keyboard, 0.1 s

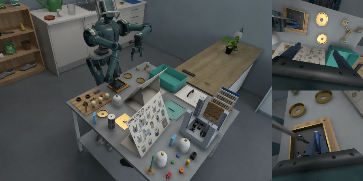R -74 1168 1491, 49 69 53, 73 1 -69, 17. L 76 909 1604, 0 100 0, 69 0 73, 110. Base. Camera 1193, 5 63 77, 100 -8 0

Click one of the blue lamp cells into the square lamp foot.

R> f2 x17
